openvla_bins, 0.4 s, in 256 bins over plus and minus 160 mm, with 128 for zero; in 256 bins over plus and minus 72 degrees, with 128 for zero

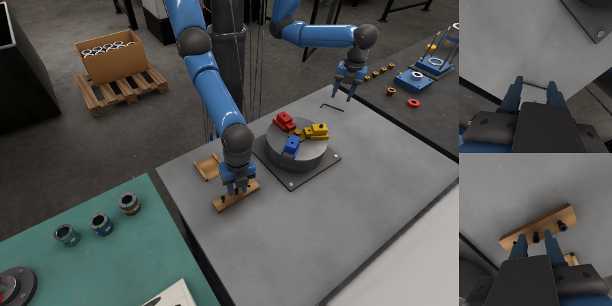R 23 111 777, 1 64 77, -96 22 -17, 34. L 431 -222 965, 1 65 76, -89 -34 30, 46. Base. Camera 715, -1 -65 -76

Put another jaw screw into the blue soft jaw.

128 129 129 128 128 128 0 128 128 128 128 128 128 124 128 128 128
